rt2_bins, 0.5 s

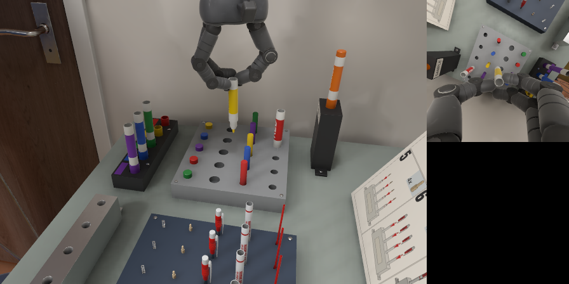R 714 -13 159, 1 -1 -100, -100 -9 -1, 1, tips 0 -15 159, 15 16 161, -15 0 156. Camera 633 -598 418, 6 83 -55, 100 -8 -1

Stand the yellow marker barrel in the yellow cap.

0 52 182 127 128 128 128 255 128 128 128 128 127 128 128 128 128
